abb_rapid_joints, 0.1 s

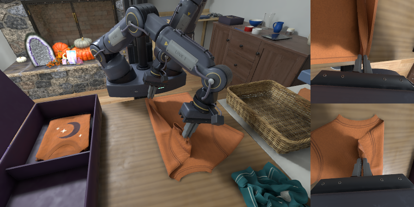R joints -40 74 -18 49 -14 79 37, 554 54 60, -1 -30 -95, 0 -95 30, 5. L joints -26 37 13 137 -51 13 86, 250 -14 32, 0 -30 -96, -1 -96 30, 4. Torso joints 461. Base. Camera 888 -129 485, -77 17 -61, 23 97 -3
T_ROB_R: MoveAbsJ [-39.7,74.3,-17.6,49.4,-14.2,78.5,37.4], vmax, fine, tool0;
T_ROB_R: g_MoveTo 4.9;
T_ROB_L: MoveAbsJ [-25.8,37.4,13.4,136.6,-50.7,13.5,86.3], vmax, fine, tool0;
T_ROB_L: g_MoveTo 3.7;
Set_torso [461.0];
Set_base [0.0,0.0,0.0];

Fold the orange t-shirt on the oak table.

T_ROB_R: MoveAbsJ [-39.7,77.6,-17.8,46.9,-14.4,78.8,38.3], vmax, fine, tool0;
T_ROB_R: g_MoveTo 6.8;
T_ROB_L: MoveAbsJ [-26.5,38.0,10.4,137.5,-52.8,9.4,86.9], vmax, fine, tool0;
T_ROB_L: g_MoveTo 0.7;
Set_base [-0.1,-0.2,0.0];
